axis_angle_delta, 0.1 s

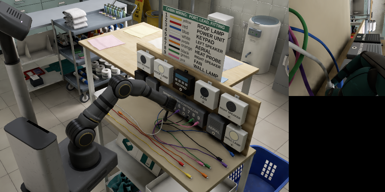R 618 -122 65, 61 -17 -77, 27 96 0, 1, tips 11 30 105, 13 49 106, 5 38 52. Base. Camera -546 -762 1054, 68 48 -56, 57 -82 -1

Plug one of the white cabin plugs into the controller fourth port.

position: 0.1 -0.1 0.0; rotation: -0.51 -0.79 -0.35 0.1; gripper: 0.0; thumb: 0.3 1.4 -0.5; index: 0.2 -1.2 -0.4; middle: 0.0 0.0 0.0
base: 0.0 0.0 0.0
